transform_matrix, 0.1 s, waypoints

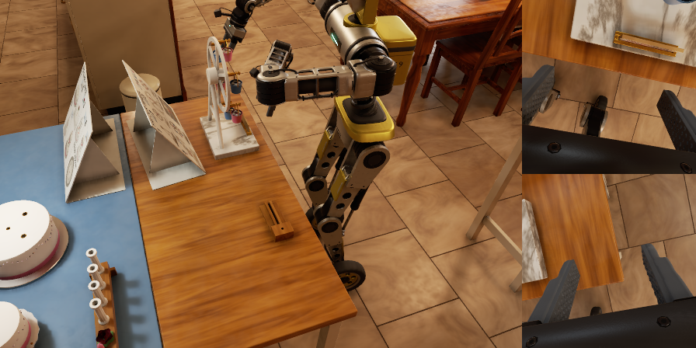R 440 -372 198, 43 9 -90, 19 -98 -1, 62. L 326 -50 157, 26 5 -97, 19 -98 0, 102. Base. Camera 527 1218 1069, -11 -70 -70, -99 14 1
right matrix: 0.883 0.185 0.432 0.440 0.164 -0.983 0.087 -0.372 0.440 -0.006 -0.898 0.198; gripper: 0.062
left matrix: 0.948 0.189 0.256 0.326 0.183 -0.982 0.048 -0.050 0.261 0.002 -0.965 0.157; gripper: 0.102
base: 0.000 0.000 0.000

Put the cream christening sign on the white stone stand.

done
